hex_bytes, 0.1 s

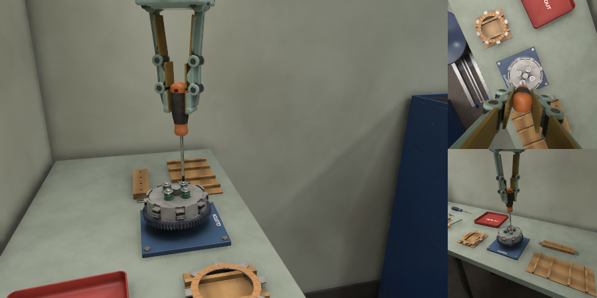R -83 125 663, 0 100 0, -96 0 29, 31. Base. Camera 395, 0 32 95, 100 0 0

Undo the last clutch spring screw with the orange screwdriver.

8008008008007FE60FE0E800800800
